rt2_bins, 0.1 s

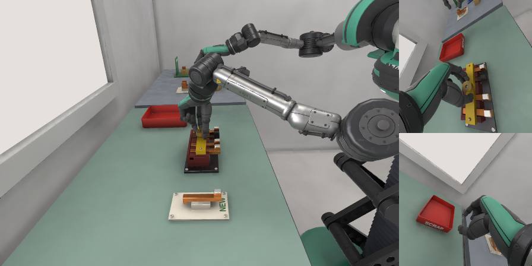R 593 -356 171, 42 -7 -90, 89 -16 43, 15, tips 15 25 124, 15 68 125, 6 44 74, -10 40 66, -21 39 60. L 606 -50 76, -1 0 -100, -33 94 1, 35, tips 15 -22 124, 24 -72 125, 6 -72 125, -10 -40 66, -21 -39 60. Base. Camera 605 601 378, 1 -90 -43, -100 1 -5

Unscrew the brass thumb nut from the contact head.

0 128 128 128 128 128 128 215 128 128 128 128 128 128 128 128 128 128 128 128 128 128 128 128 128 128 128 128 128 184 128 127 128 128 129 128 128 129 128 128 128 128 128 128 128 128 128 128
